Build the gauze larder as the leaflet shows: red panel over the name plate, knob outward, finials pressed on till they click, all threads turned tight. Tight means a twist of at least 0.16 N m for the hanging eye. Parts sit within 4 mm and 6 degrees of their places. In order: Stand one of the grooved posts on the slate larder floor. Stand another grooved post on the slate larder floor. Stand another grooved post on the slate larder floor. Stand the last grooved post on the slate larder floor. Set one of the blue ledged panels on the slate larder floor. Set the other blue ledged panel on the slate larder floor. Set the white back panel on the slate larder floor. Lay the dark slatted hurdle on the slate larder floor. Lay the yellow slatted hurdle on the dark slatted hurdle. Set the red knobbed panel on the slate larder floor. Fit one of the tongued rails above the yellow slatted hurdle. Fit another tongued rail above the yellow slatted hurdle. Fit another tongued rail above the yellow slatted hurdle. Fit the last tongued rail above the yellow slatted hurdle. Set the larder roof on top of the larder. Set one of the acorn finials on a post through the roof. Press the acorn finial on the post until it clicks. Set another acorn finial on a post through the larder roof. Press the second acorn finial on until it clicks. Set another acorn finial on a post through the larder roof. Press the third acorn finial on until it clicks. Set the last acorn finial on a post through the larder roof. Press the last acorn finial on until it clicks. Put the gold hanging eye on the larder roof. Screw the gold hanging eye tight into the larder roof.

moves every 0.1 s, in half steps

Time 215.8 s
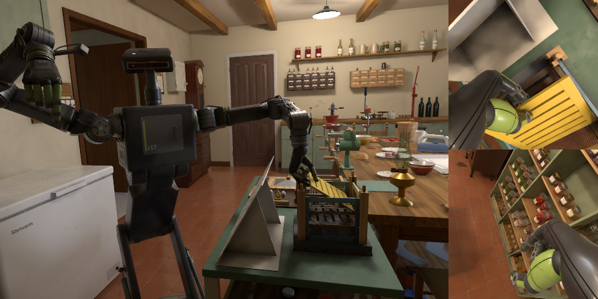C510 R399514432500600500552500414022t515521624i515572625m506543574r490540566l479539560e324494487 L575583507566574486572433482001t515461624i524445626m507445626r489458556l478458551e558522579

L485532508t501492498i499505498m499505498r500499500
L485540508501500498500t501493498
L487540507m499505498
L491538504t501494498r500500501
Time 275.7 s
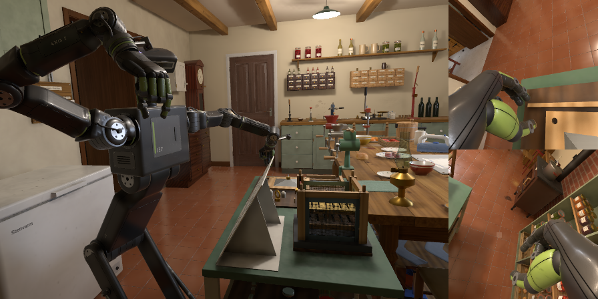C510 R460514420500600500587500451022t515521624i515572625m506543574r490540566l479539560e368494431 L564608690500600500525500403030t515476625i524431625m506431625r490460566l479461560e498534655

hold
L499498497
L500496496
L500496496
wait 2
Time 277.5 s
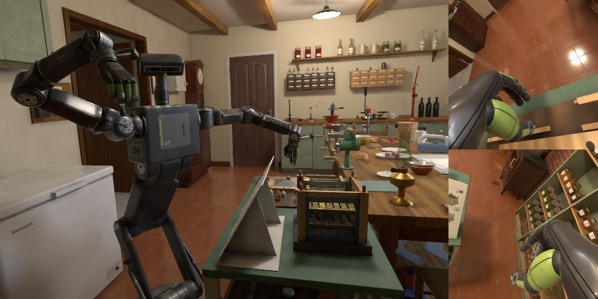C510 R431514463500600500570500429022t515521624i515572625m506543574r490540566l479539560e347494494 L605608694500600500497500400030t515476625i524431625m506431625r490460566l479461560e529534677

B469560445
B471557448
B472553451
B475547457
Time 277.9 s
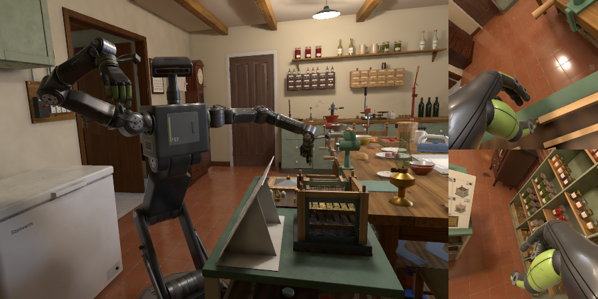C510 R421513490500600499559499419022t515521624i515572625m506543574r490540566l479539560e342494534 L628609691500600500482500402030t515476625i524431625m506431625r490460566l479461560e551534686

B479539463
B484531471
B488523479
B492513488
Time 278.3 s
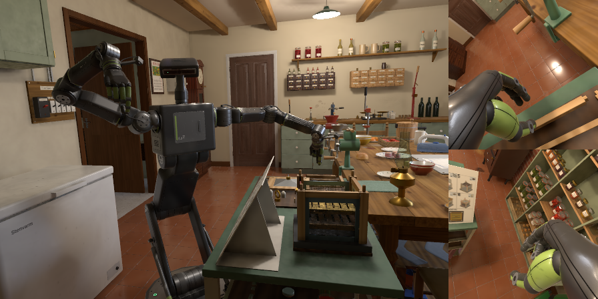C510 R417514504500600499552499415022t515521624i515572625m506543574r490540566l479539560e342495557 L639609688500600500474500403030t515476625i524431625m506431625r490460566l479461560e564534690

hold
hold
hold
hold
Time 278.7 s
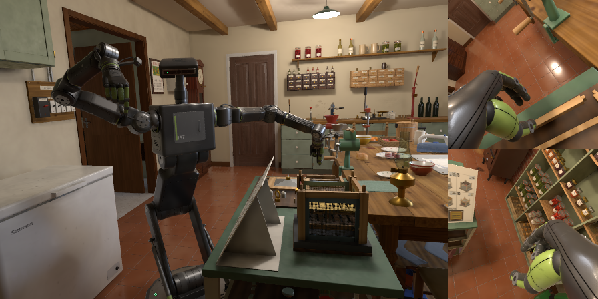C510 R416514504501600500552500414022t515521624i515572625m506543574r490540566l479539560e341495559 L639608688500600500474500403030t515476625i524431625m506431625r490460566l479461560e565534691

hold
hold
hold
hold
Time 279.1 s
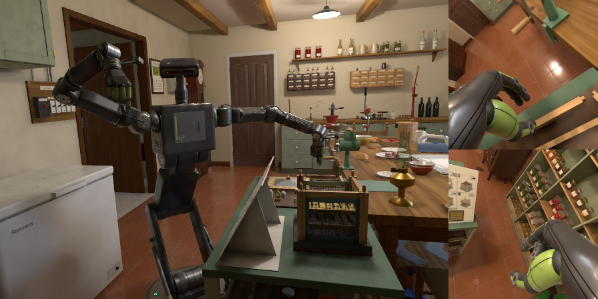C510 R417514505500600500552500414022t515521624i515572625m506543574r490540566l479539560e342494559 L639609688500600500474500403030t515476625i524431625m506431625r490460566l479461560e565534690

hold
hold
L501520498
L503540499
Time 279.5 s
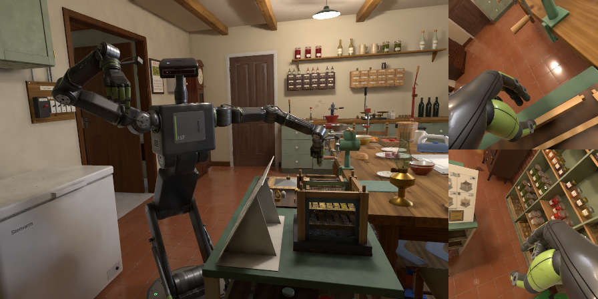C510 R416514504500600500552500414022t515521624i515572625m506543574r490540566l479539560e342494559 L639610688500600500474500403030t515476625i524431625m506431625r490460566l479461560e565534689

L505546498
L504536497
L502520496
L498504499500502500500
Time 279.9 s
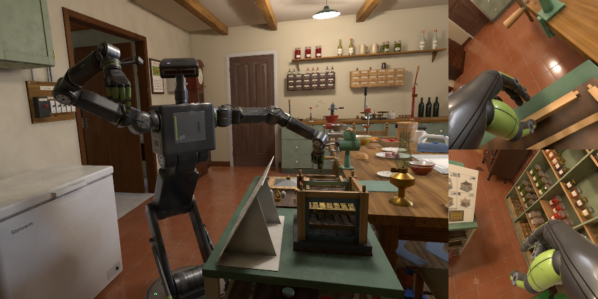C510 R417514504500600500552500414022t515521624i515572625m506543574r490540566l479539560e342494559 L640618688500600500474500403030t515476625i524431625m506431625r490460566l479461560e568535684

hold
hold
L499518497499500497500
L501542494499502497500
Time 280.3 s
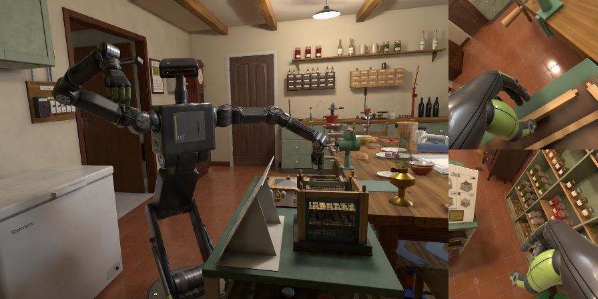C510 R417514504500600500552500414022t515521624i515572625m506543574r490540566l479539560e342494559 L640620688500600500473500404030t515476625i524431625m506431625r490460566l479461560e568536684

L501548494
L499538497
L498520499
hold
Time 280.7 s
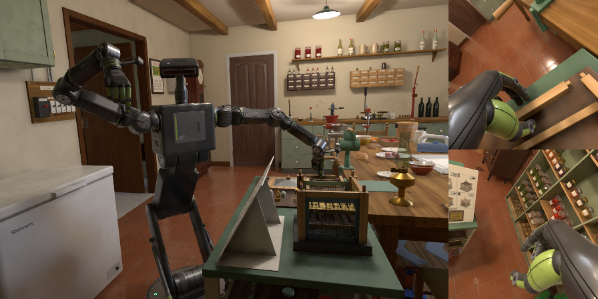C510 R417514504500600500552500414022t515521624i515572625m506543574r490540566l479539560e342494559 L641629687501600500472500404030t515476625i524431625m506431625r490460566l479461560e570538679

hold
hold
Lt500493500i500505500m500506500
Lm500510500
Lt500493500i500505500m500505500
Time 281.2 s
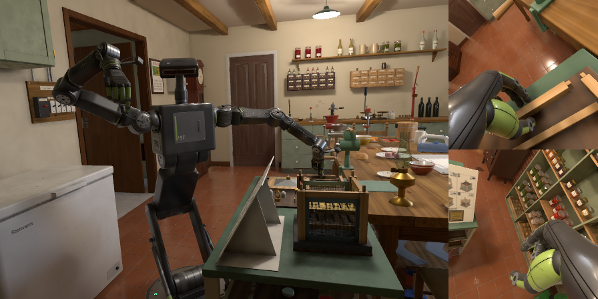C510 R417514504500600500552500414022t515521624i515572625m506543574r490540566l479539560e342494559 L641629687501600500472500404025t515473625i524433625m506434625r490460566l479461560e570538679

Lt500495500i500505500m500505500
Lt500498500i500503500m499500500
Lt500494498i500503499m500504499l500500499
Lt501489497i499504499m500506498r500500497l500500497
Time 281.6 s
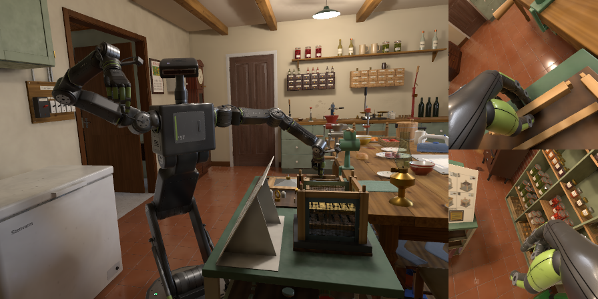C510 R417514504500600500552500414022t515521624i515572625m506543574r490540566l479539560e342494559 L641629687501600500472500404013t515467625i524439625m506439625r490460566l479461560e570538679

Lt501490497l501500497
Lt501491497i499505499m500506498r500500497
Lr500500497l501499497
Lt500493498i500504499m499505498
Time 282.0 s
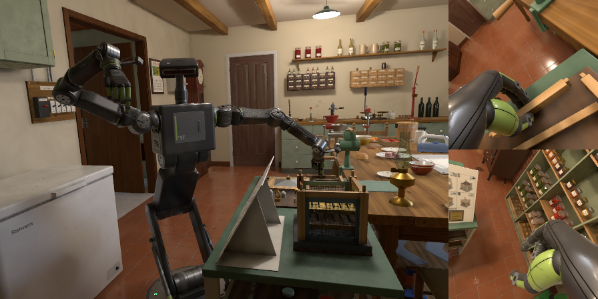C510 R417514504500600500552500414022t515521624i515572625m506543574r490540566l479539560e342494559 L641629687501600500472500404010t516465624i523440625m507441625r491460561l479460555e570538679

L498494499t500494499i500502499m499504499r500500497
L496476498r500500497l500500498
L494456490500502500500t500495498m500503499r499499498
L483454464500508500500t500496499i500501500l500499499
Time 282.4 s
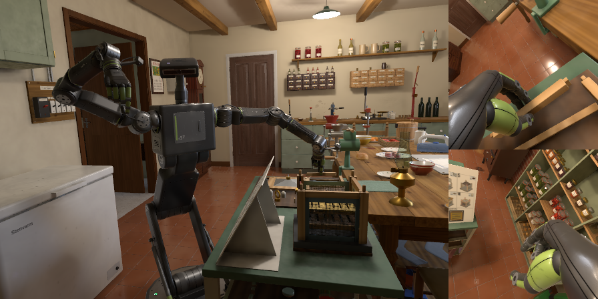C510 R417514504500600500552500414022t515521624i515572625m506543574r490540566l479539560e342494559 L640623685501600500471500404011t515466624i524439625m506441625r490460559l479460553e569537682

L471460435500516500500t500497499m500502499r499498500l500499500
L461462407500522500500r500499501l500500501
L453460392499526502500
L452458386499528502500r500500501
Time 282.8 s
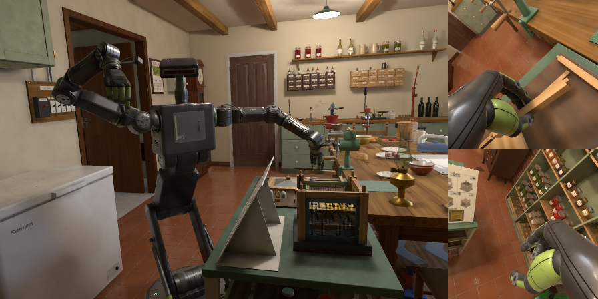C510 R417514504500600500552500414022t515521624i515572625m506543574r490540566l479539560e342494559 L631615665500600500455500411011t515466624i524439625m506441625r490459559l478460554e566534688

L450458385502528501500t499497499r500500501l500500501
L450460385502528501500
L450460385499528502500r500500501
L452460386499528502500
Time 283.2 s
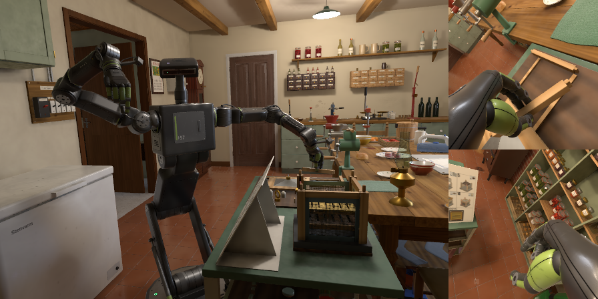C510 R417514504500600500552500414022t515521624i515572625m506543574r490540566l479539560e342494559 L621606641500600500438500422011t515466624i524439625m506441625r490459560l478460555e568534685

L452460386501528503500t500496499
Re500500500 L452460386501528503500e522490446
L452458386501528503500m500503499e523484440
L452456386500528500500
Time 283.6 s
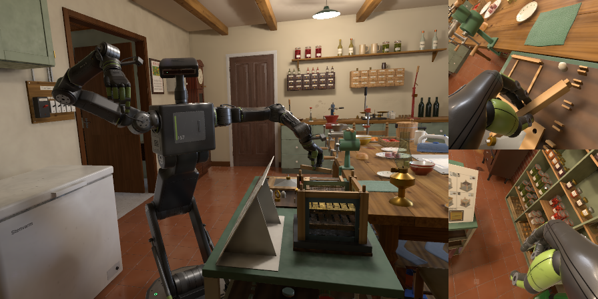C510 R417514504500600500552500414022t515521624i515572625m506543574r490540566l479539560e342494559 L611598616499600501423500436011t515466624i524439625m506441625r490459561l478460555e572532674

L451460388500528500500
L449460387499528502500
L451460388501528503500
L451458388502528501500e507476411
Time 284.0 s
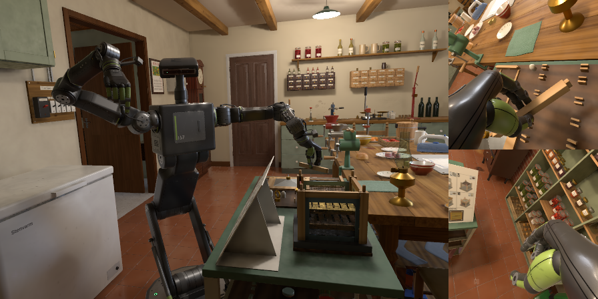C510 R417514504500600500552500414022t515521624i515572625m506543574r490540566l479539560e342494559 L600590592499600502411500454011t515466624i524439625m506441625r490459561l478460555e576530658

L452458386500528500500
L453458389500528500500
L450460390500528500500
L451458388500528500500
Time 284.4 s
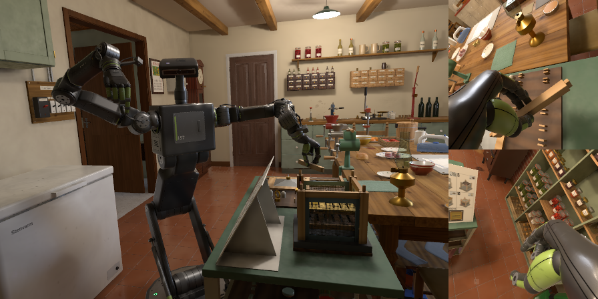C510 R416514504500600500552500414022t515521624i515572625m506543574r490540566l479539560e342494559 L591582571500600503404500471011t515466624i524439625m506441625r490459561l478460555e575525638

L451458388500528500500e476474408
L453460389500528500500
L453458389500526500500
L452458391500528500500
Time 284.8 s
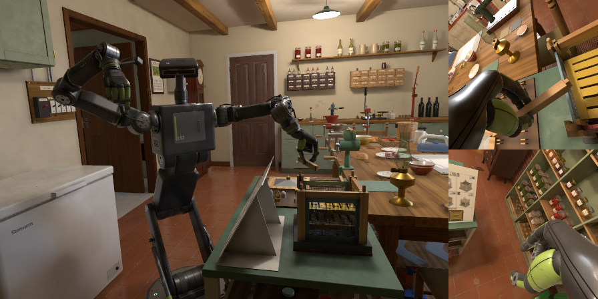C510 R416514504500600500552500414022t515521624i515572625m506543574r490540566l479539560e342494559 L579573543500600504400500493011t515466624i524439625m506441625r490459561l478460555e569521618

L452458391500528500500
L453460389500528500500e441482414
L452462391498528499500e436486416
L456478400498526499500e434494424
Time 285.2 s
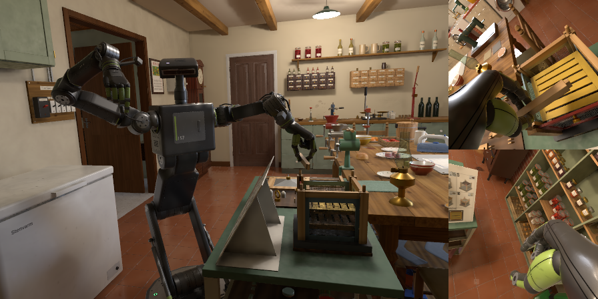C510 R416514504500600500552500414022t515521624i515572625m506543574r490540566l479539560e342495559 L569565519501600505401500514011t515466624i524439625m506441625r490459561l478460555e556517599

L463498412498522499500
L479524446498514499500
L492538480
L502528501
